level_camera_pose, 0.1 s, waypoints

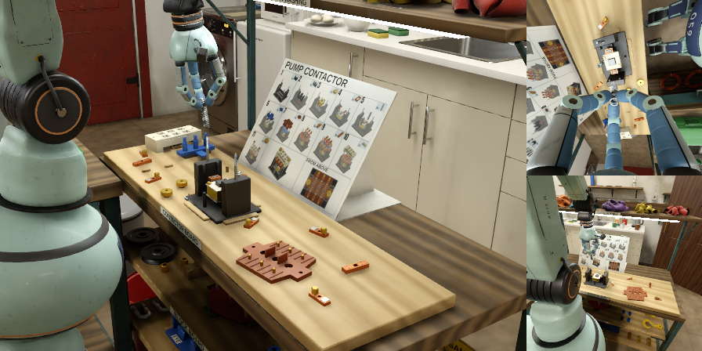R -124 330 1226, 12 99 9, -97 10 22, 9, tips 0 -13 146, 11 6 146, -11 5 146. Base. Camera 589, 0 37 93, 100 0 0
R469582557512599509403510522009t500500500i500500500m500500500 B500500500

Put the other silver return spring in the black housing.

R469605552509599506402508520000t500507497i490495494m510495494
